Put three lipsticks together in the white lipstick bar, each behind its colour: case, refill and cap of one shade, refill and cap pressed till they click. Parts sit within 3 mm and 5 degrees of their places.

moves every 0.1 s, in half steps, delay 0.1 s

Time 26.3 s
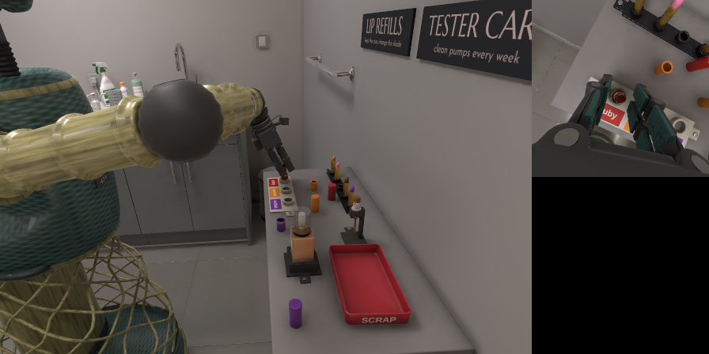C526 R509597479540591509522500403035e469526355

R512432487500508500500e489464494
R529442471498514502500e489472486
R546460455498516502500e489484478
R559488440500518500500e491500469
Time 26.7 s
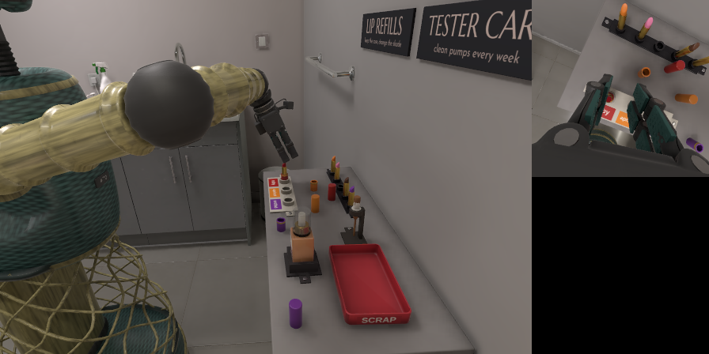C526 R515585473539592505514500401035e467521352

R565506433500520500500e493510467
R565520431500522500500e496516470
R566526435500522500500e496516474
R559532442500518500500e500520482
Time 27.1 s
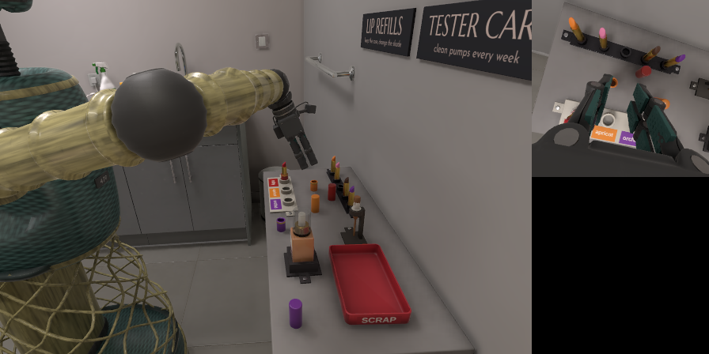C526 R529588458539592500498501400035e466524346

R551532452498516500500e501520487
R534526470498510500500
R519518486500504500500
R507512496
